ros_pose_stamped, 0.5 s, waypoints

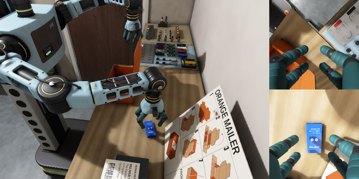R 610 -228 56, 0 0 -100, 96 29 0, 54, tips 19 -35 131, 19 35 131, -19 35 131, -19 -35 131. L 470 240 171, 0 0 -100, 73 68 0, 20, tips 18 18 131, 19 -18 131, -19 -18 131, -19 18 131. Base. Camera 608 -689 634, -10 74 -66, 99 14 0
right_pose: {position: {x: 0.6096, y: -0.2277, z: 0.0565}, orientation: {x: -0.597, y: -0.802, z: 0.000, w: 0.001}}
right_gripper: {position: 0.0535}
right_thumb: {thumb_x: 0.0185, thumb_y: -0.0349, thumb_z: 0.1307}
right_index: {index_x: 0.0186, index_y: 0.0348, index_z: 0.1312}
right_middle: {middle_x: -0.0186, middle_y: 0.0348, middle_z: 0.1310}
right_ring: {ring_x: -0.0186, ring_y: -0.0348, ring_z: 0.1311}
left_pose: {position: {x: 0.4697, y: 0.2398, z: 0.1714}, orientation: {x: 0.400, y: 0.916, z: -0.002, w: 0.002}}
left_gripper: {position: 0.0199}
left_thumb: {thumb_x: 0.0185, thumb_y: 0.0181, thumb_z: 0.1312}
left_index: {index_x: 0.0186, index_y: -0.0180, index_z: 0.1312}
left_middle: {middle_x: -0.0186, middle_y: -0.0179, middle_z: 0.1308}
left_ring: {ring_x: -0.0186, ring_y: 0.0179, ring_z: 0.1310}
base: {forward: 0.0000, left: 0.0000, turn_left: 0.000}

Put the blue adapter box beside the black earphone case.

right_pose: {position: {x: 0.6108, y: -0.2290, z: 0.0170}, orientation: {x: -0.597, y: -0.802, z: 0.000, w: 0.001}}
right_gripper: {position: 0.0179}
right_thumb: {thumb_x: 0.0185, thumb_y: -0.0217, thumb_z: 0.1308}
right_index: {index_x: 0.0186, index_y: 0.0198, index_z: 0.1299}
right_middle: {middle_x: -0.0186, middle_y: 0.0203, middle_z: 0.1297}
right_ring: {ring_x: -0.0186, ring_y: -0.0198, ring_z: 0.1299}
left_pose: {position: {x: 0.4694, y: 0.2397, z: 0.1715}, orientation: {x: 0.400, y: 0.916, z: -0.002, w: 0.001}}
left_gripper: {position: 0.0197}
left_thumb: {thumb_x: 0.0185, thumb_y: 0.0178, thumb_z: 0.1311}
left_index: {index_x: 0.0186, index_y: -0.0177, index_z: 0.1306}
left_ring: {ring_x: -0.0186, ring_y: 0.0178, ring_z: 0.1315}
